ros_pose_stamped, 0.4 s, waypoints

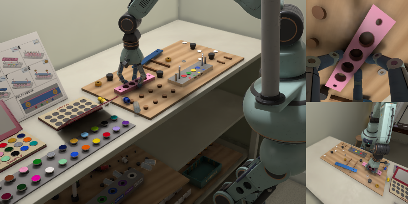R 489 202 31, 0 0 -100, 100 -6 0, 40, tips 0 -37 146, 19 15 144, -19 14 144. Base. Camera -527 1275 779, 56 -66 -50, -77 -64 -1
pose: {position: {x: 0.4889, y: 0.2016, z: 0.0305}, orientation: {x: -0.727, y: -0.687, z: 0.002, w: 0.001}}
gripper: {position: 0.0405}
thumb: {thumb_x: 0.0000, thumb_y: -0.0370, thumb_z: 0.1463}
index: {index_x: 0.0192, index_y: 0.0147, index_z: 0.1444}
middle: {middle_x: -0.0190, middle_y: 0.0139, middle_z: 0.1438}
base: {forward: 0.0000, left: 0.0000, turn_left: 0.000}

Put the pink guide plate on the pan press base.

pose: {position: {x: 0.4715, y: 0.1707, z: 0.0796}, orientation: {x: -0.722, y: -0.692, z: 0.003, w: 0.002}}
gripper: {position: 0.0254}
thumb: {thumb_x: 0.0000, thumb_y: -0.0175, thumb_z: 0.1401}
index: {index_x: 0.0144, index_y: -0.0019, index_z: 0.1394}
middle: {middle_x: -0.0169, middle_y: 0.0005, middle_z: 0.1408}
